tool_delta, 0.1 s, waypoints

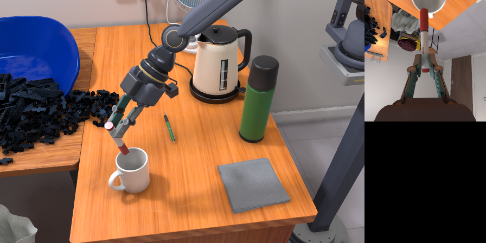R -144 494 511, -57 76 -30, 63 17 -76, 16. Camera 727, 0 68 73, 100 0 0

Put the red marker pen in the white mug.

R501504506496498504484
